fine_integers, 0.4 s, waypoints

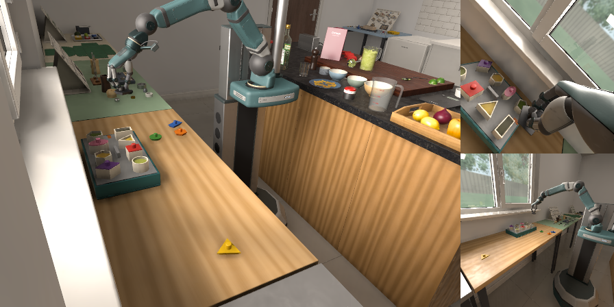R 143 -659 251, 0 0 -100, 10 -99 0, 8, tips 15 35 125, 25 57 126, 7 58 125. Base. Camera 1356 -897 643, -76 44 -48, 48 88 5
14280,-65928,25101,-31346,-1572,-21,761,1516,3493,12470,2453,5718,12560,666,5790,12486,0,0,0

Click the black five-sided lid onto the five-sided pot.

14780,-75242,15425,-31625,-809,-447,0,1592,4398,12184,2334,5234,12412,643,5509,12376,5,0,7
